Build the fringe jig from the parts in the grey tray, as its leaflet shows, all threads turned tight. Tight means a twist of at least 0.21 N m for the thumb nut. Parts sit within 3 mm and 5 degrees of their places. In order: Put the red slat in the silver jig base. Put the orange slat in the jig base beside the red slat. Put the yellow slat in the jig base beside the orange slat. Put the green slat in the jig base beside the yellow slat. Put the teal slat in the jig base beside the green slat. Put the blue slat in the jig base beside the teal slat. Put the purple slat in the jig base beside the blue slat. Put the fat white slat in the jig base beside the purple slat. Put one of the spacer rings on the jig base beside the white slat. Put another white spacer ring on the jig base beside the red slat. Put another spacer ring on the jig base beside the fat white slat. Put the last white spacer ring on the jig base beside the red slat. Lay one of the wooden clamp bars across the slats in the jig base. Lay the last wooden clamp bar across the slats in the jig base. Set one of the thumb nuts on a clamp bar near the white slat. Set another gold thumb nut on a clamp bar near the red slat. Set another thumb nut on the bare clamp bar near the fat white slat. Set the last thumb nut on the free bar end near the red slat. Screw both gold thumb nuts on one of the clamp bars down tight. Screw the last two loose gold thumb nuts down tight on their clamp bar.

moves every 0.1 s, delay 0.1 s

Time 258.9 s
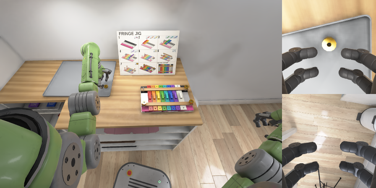C554 R637637296500600500480500598034t518475630i518524630m482524630r482475631e578597252 L431657385499600500475500403035t518525631i518475631m482475630r482524630e443601309

hold
L500503499500500499500
L500509499
L500516499
L500521499
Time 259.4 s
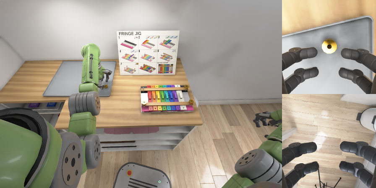C554 R637637296500600500480500598034t518475630i518524630m482524630r482475631e578597252 L431662385500600500475500403035t518525631i518475631m482475630r482524630e443603309

L499518499
L499512499
hold
hold
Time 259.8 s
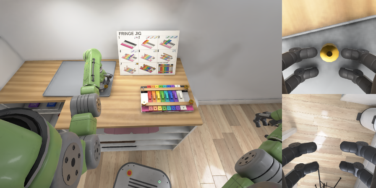C554 R638637296500600500480500598034t518475630i518524630m482524630r482475631e578597252 L431666385500600499475499403035t518525631i518475631m482475630r482524630e443605309

L500499499
hold
Lt500497500i500503500m500503500r500497500
Lt500495500i500505500m500505500r500495500
Li500505500
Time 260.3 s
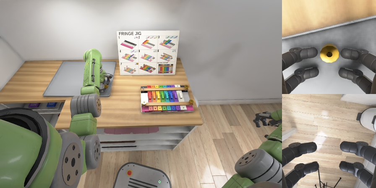C554 R637637296500600500480500598034t518475630i518524630m482524630r482475631e578597252 L431666385500600500475500403030t518523631i518477631m482478631r482522630e443605309

Lt500497500i500505500m500505500r500495500
Lt500498500i500505500m500505500r500495500
Lt500497500i500505500m500505500r500495500
Lt500502500i500499500m500505500r500495500
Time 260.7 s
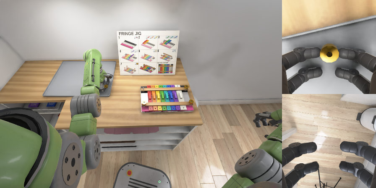C554 R637637296500600500480500598034t518475630i518524630m482524630r482475631e578597252 L431666385500600500475500403023t518520631i518481631m482484630r482516630e443605309

Lm500505500r500495500
Li500499499m500505500r500495500
Lt500497499i500504499m500502499r500499499
Lt500493498i500509497m500505497r500496497
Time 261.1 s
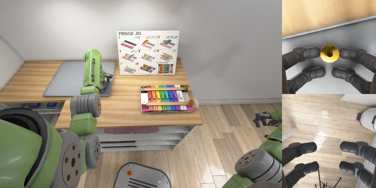C554 R637637296500600500480500598034t518475630i518524630m482524630r482475631e578597252 L431666385500600500475500403024t518521631i518481630m482489630r482512630e443605309

Lt500496500i500502500m500502500r500498500
Lt500497499i500502499m500502500r500498500
Lt500495497i500506496m500504498r500495498
Lt500492496i500511494m500508495r500492495
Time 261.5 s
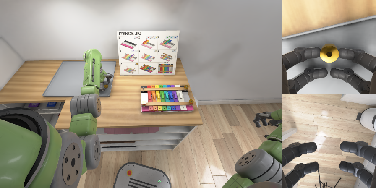C554 R637637296500600500480500598034t518475630i518524630m482524630r482475631e578597252 L431666385500600500475500403022t518519630i518481630m482492628r482508628e443605309

hold
R499500500500499500500 L500498499t501492497i500512495m500507497r500493497
R497500502500494500500 L500491499r500494498
R493500506500487500500e498504504 L501480499
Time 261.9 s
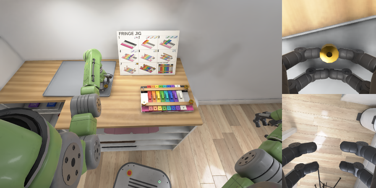C554 R637638297500600499477501597034t518475630i518524630m482524630r482475631e578597252 L431665385500600500475500403021t519518631i518482630m482494628r482506628e443605309

R487501513500475500500e498510507 L504463498500493500500
R482503519500463500500e496510509 L511452496500484499500e502484501
R479503523500456500500e494506509 L530461491500472500500
R478504524500455500500e493503509 L550481484500464500500e511493495
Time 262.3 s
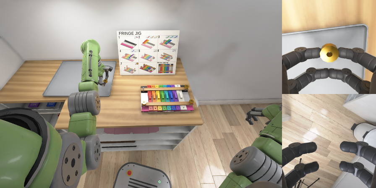C554 R630639305501600499429501571034t518475630i518524630m482524630r482475631e576601255 L440649383500600500503500400021t519518631i518482630m482494628r482506628e445600307

R479503524501454500500 L562493481500460500500
R478505524500454501500e494502510 L565498479500459500500e516500489
R478502524500454501500 L565499479500459499500
R478503524501454500500e495502511 L564500480500459499500e524497487
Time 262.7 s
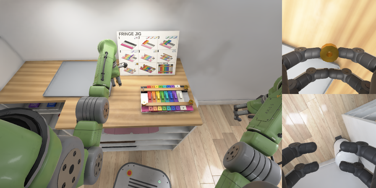C554 R621641315500600499402500521034t518475630i518524630m482524630r482475631e573601259 L462648376500600501551501414021t519518631i518482630m482494628r482506628e455599300

R478502524501454500500e494501511 L563500480499459499500e524499490
R478503524501454500500 L562499481499460499500e523502494
R477503525500454500500e497499506 L557499483500463499500e522500495
R478503524500454500500e496501507 L549500485500468500500e519496496
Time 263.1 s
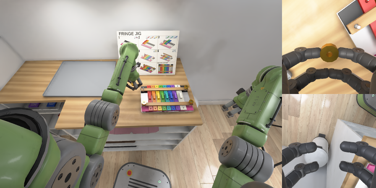C554 R612642325500600500410500456034t518475630i518524630m482524630r482475631e570601264 L488648369499600500589501454021t519518631i518482630m482494628r482506628e465599296

R478502524500454500500 L535499488500477499500e514499499
R477503524500454501500 L521499492500486499500t499491496i501511496e509503501
R477503525501454501500 L509500496500493499500
R477502525501454500500
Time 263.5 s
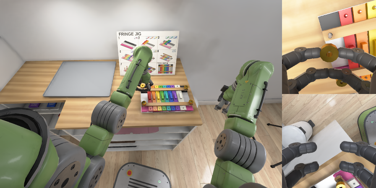C554 R603644336500600499457499410034t518475630i518524630m482524630r482475631e568599269 L499649365499600500597501477021t518518631i518481631m482494628r482506628e469600295

R477503524501454500500
R477503524501454500500
R478503524501454500500e495498517 Li501512495
R478502524501454500500e495501518
